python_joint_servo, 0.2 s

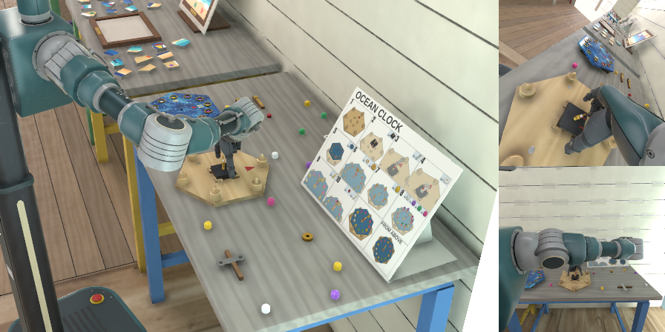R joints 31 82 -50 108 111 -57 -64, 399 -287 43, -3 -1 -100, 25 97 -2, 65, tips 15 -8 124, 15 100 125, 6 43 74, -10 40 66, -21 39 60. Torso joints 733. Base. Camera -460 -1565 1049, 50 67 -55, 81 -59 0
arm.servo_j([0.548, 1.430, -0.865, 1.889, 1.942, -0.989, -1.117])
arm.gripper.move(0.065)
arm.move_thumb(0.015, -0.008, 0.124)
arm.move_index(0.015, 0.100, 0.125)
arm.move_middle(0.006, 0.043, 0.074)
arm.move_ring(-0.010, 0.040, 0.066)
arm.move_little(-0.021, 0.039, 0.060)
torso.move(0.733)
base.move(0.000, 0.000, 0.000)

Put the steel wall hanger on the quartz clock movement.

arm.servo_j([0.573, 1.523, -0.820, 1.932, 2.028, -1.040, -1.123])
arm.gripper.move(0.046)
arm.move_thumb(0.015, 0.005, 0.122)
arm.move_index(0.015, 0.086, 0.119)
